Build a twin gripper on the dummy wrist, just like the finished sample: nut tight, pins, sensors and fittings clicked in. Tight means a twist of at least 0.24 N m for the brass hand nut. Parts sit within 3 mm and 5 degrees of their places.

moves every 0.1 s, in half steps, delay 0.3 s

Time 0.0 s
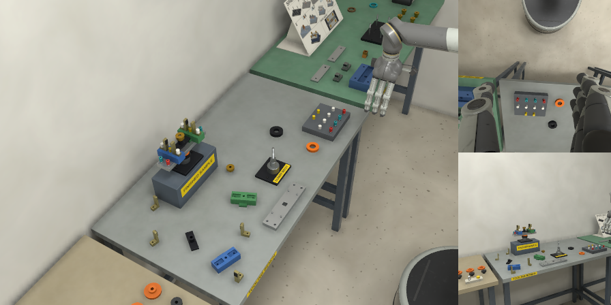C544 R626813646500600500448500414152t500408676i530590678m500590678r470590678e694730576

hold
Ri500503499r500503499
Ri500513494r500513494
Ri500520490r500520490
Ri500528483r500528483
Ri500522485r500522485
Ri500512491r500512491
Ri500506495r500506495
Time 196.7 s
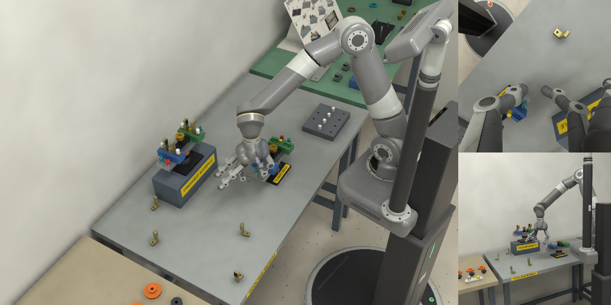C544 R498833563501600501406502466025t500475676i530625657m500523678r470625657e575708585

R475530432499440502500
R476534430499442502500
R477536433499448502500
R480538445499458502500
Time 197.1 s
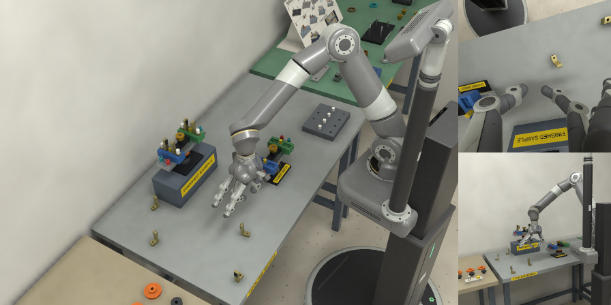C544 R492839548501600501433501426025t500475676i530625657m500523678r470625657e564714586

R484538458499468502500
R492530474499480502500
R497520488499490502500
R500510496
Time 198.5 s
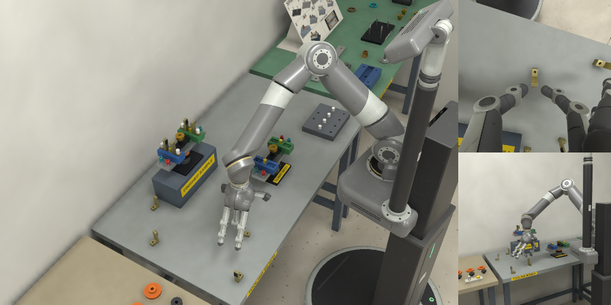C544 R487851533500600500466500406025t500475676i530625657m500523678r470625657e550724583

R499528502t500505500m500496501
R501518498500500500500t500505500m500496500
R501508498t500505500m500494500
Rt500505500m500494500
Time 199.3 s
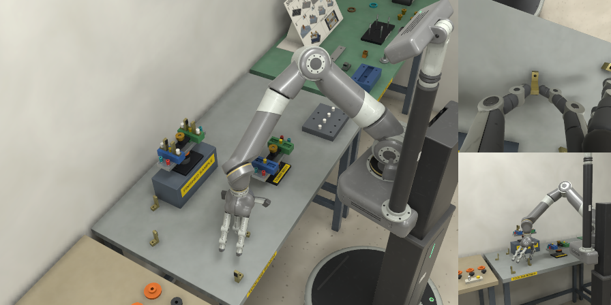C544 R487858533500600500467500405013t500481676i530625657m500517679r470625657e546728583

Rt500517492i500492506m500474487r500492506
Rt500517492i500492506m500474487r500492506
R500498500t500517493i500492506m500473487r500492506
R501488503i500492505m500472487r500492505
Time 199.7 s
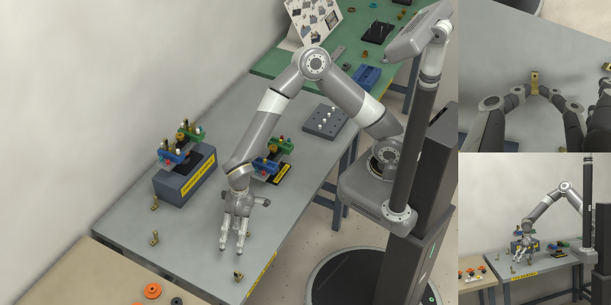C544 R487858533500600500467500405010t500483675i530618662m500516678r470618662e546728583

R503476508t500517493i500492505r500492505e515488511
R511460525502502501500i500492505r500492505e532474516
R521446546502504501500i500492505r500492505
R532436567504508502500i500492505r500492505
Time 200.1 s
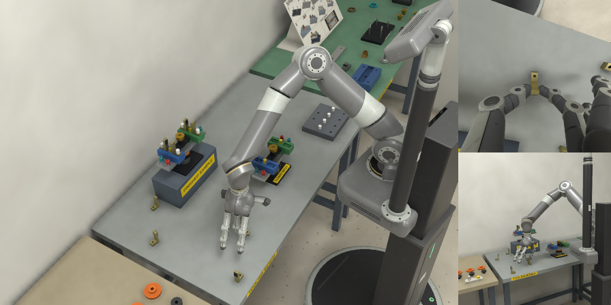C544 R487856534500600500467500405010t500483675i530608669m500516678r470608669e548726584

R539432585506510501500i500492504r500493503
R543434596506512501500
R544440598508514501500
R547444602509514500500i500498501r500498501
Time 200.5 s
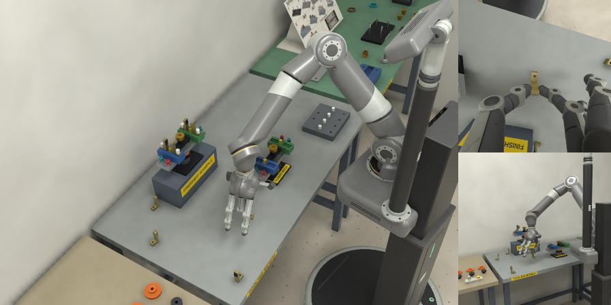C544 R494842548498600503462502407010t500483675i530599675m500516678r470599675e563715588

R546448603509514500500
R545458605507512499500
R545470601507510499500
R539486585505508498500e543486486
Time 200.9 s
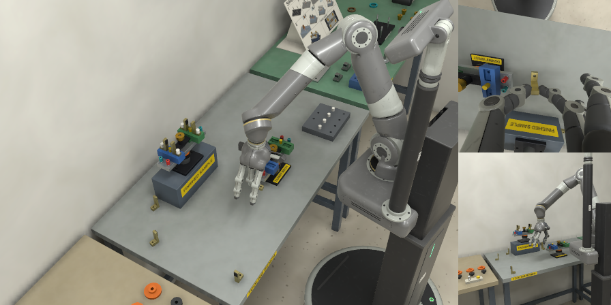C544 R504830570497600509453507412010t500483675i530595676m500516678r470596676e584704585

R530500566505506498500e524494500
R517510545504504500500
R510516522
R504510506
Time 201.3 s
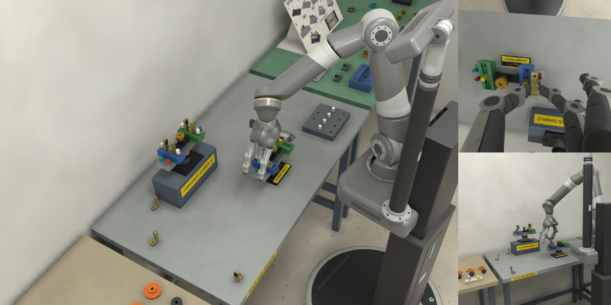C544 R512826589498599513448510415010t500483675i530595676m500516678r470595676e594701581

hold
R500500500
hold
hold
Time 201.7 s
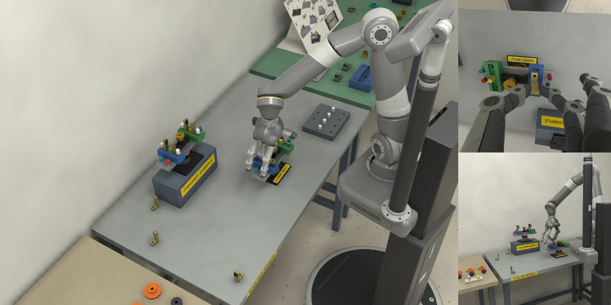C544 R514828592498599513447510416010t500483675i530595676m500516678r470595676e594701582

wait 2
R500500500498502499500
R499504502496500498500
R498508504496500498500
R499510502
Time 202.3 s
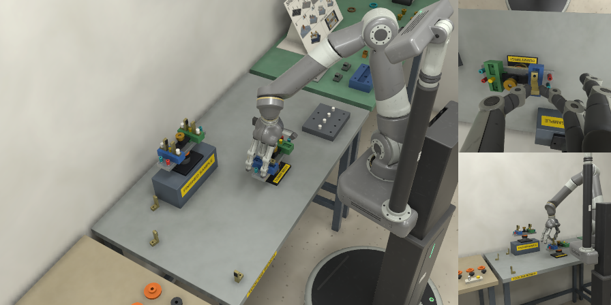C544 R514828592499599513447510416010t500483675i530595676m500516678r470595676e594701583

R500508500
R500508500
R501506498
R502502495
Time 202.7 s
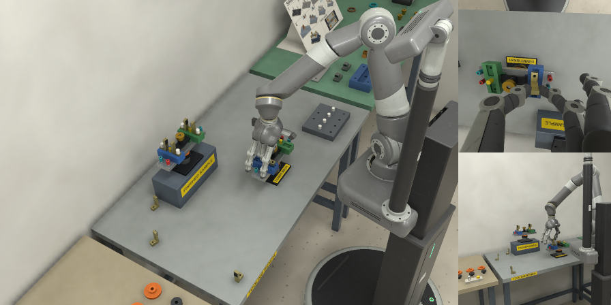C544 R513830592499599511447509416010t500483675i530595676m500516678r470595676e593702585

R501500492
R501500492
R502500496496500498500
R501500503491500500500
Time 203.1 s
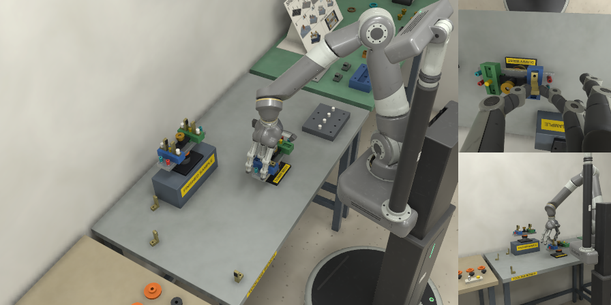C544 R514831591499599512447509416010t500483675i530595676m500516678r470595676e592702585

R501502507487500501500
R500502509485500500500
R500502509485500500500
R500502509485500500500
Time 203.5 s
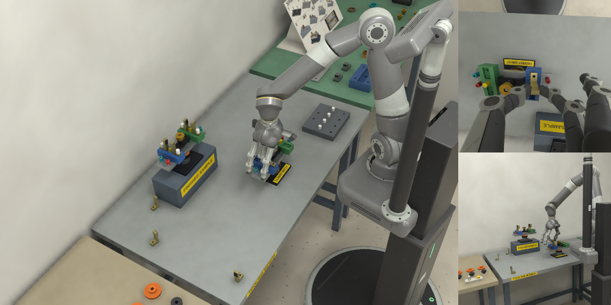C544 R514831591499600506447505415010t500483675i530595676m500516678r470595676e593703587

R500504509488500501500
R499504506494500499500
R498504504498500499500
R498506504
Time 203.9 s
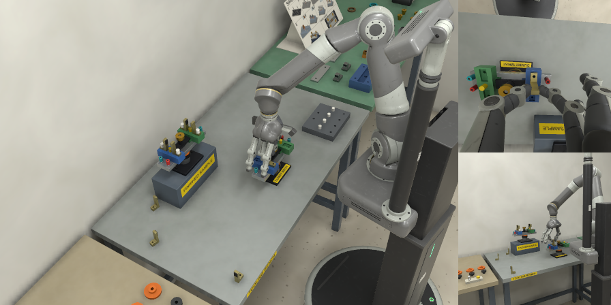C544 R514832593499600496447496415010t500483675i530595676m500516678r470595676e594704593

hold
hold
hold
Rt500513495m500478490
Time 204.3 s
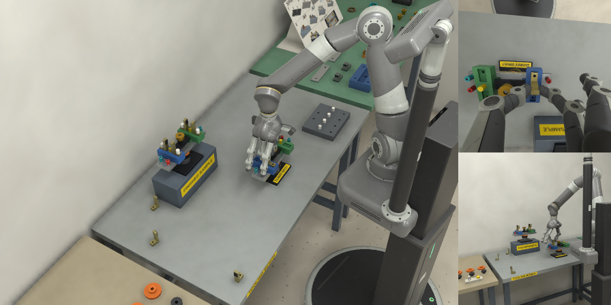C544 R514833594499600495447495415010t500483675i530595676m500516678r470595676e594705595

R500500500t500504498m500492497
Rt500499500m500501500
Rt500498500m500502500
R500500500t500497500m500503500
Rt500496500m500503500
Rt500494500i500514492m500505500r500514492
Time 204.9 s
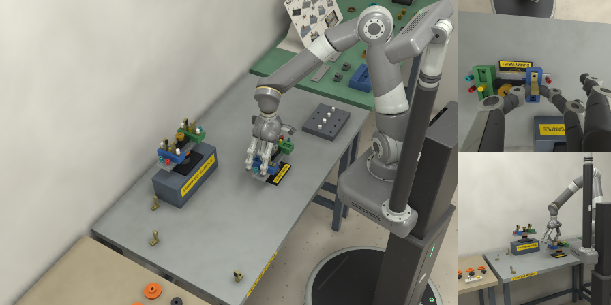C544 R514833594499600495447495415013t500482675i530595676m500518678r470595676e594705595

Ri500517491m500504500r500520489
Ri500520488r500522486
R500492500i500516489r500516488
R500478500i500512490r500510492
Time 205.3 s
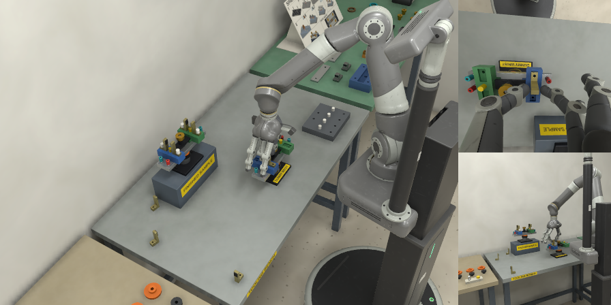C544 R514833594499600495447495415023t500476676i530606671m500523678r470606670e594705595

R499462493500502500500i500508493r500507495
R496452481500506500500r500504497
R485454454500514500500
R477460424501524498500
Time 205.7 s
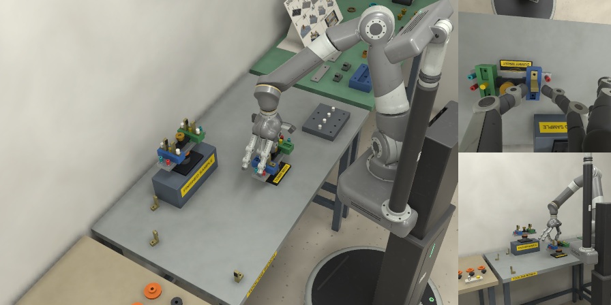C544 R514828593499600495446495416026t500475676i530622659m500524678r470623658e596703592

R473474403501532498500i500501499
R470490395503538499500
R470500395500542500500
R469508397500542500500
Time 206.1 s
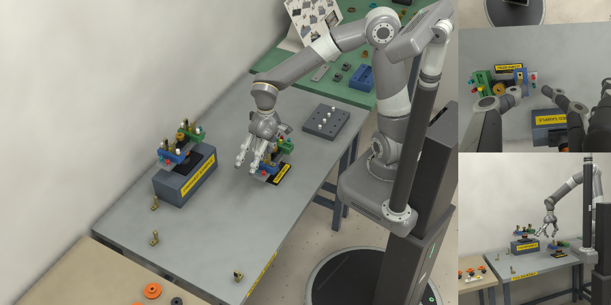C544 R509820578499600496433496426026t500475676i530624657m500524678r470624657e595701582

R472514400500544500500
R472520400500546500500
R471522402500548500500
R472524405499548502500
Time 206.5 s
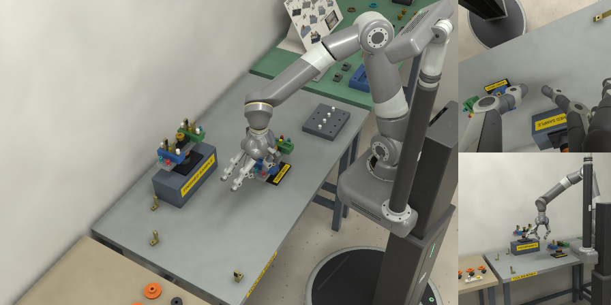C544 R502821555499600498412498452026t500475676i530624657m500524678r470624657e586702579

R472526405499548502500
R472528405500548500500
R472532405500548500500e433530468
R472534405500546500500
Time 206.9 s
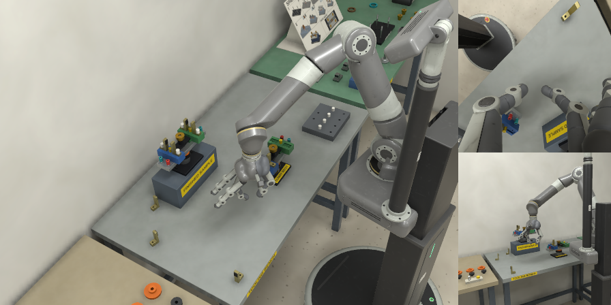C544 R496826534499600499401499488026t500475676i530625657m500524678r470624657e572707574

R474536405499546502500
R472540405499544502500
R472542405499540502500
R471546406499536502500
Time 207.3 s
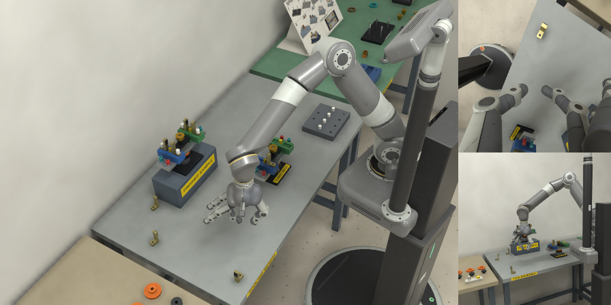C544 R490834512500600500403500524026t500475676i530625657m500524678r470624657e556715565

R477546420499530502500
R482544437497522501500
R486534457497514501500
R491524476499508502500
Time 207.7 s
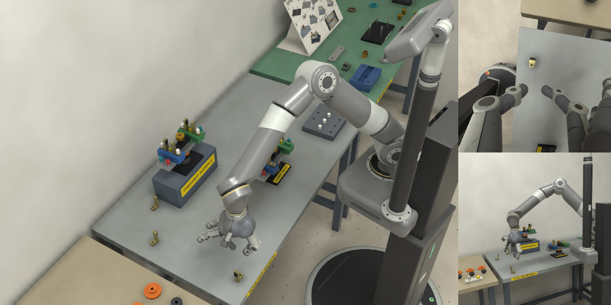C544 R484844492501600501413500550026t500475676i530625657m500524678r470624657e545725551

R496514489499504502500
hold
hold
hold
